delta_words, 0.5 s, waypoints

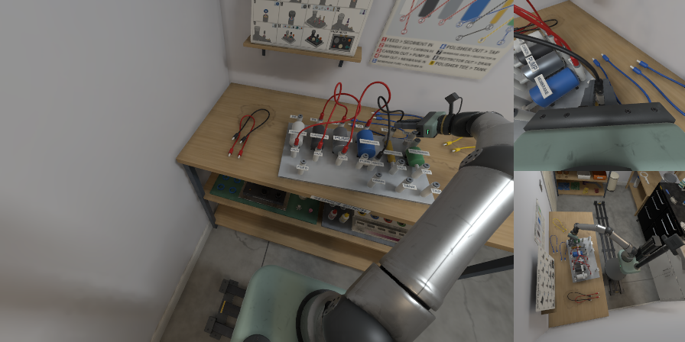R 549 515 605, -56 53 63, 75 0 66, 13. Base. Camera 1422, 0 80 59, 100 0 0

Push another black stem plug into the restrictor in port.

R down 12 tipaway 0 close 13 B500500500
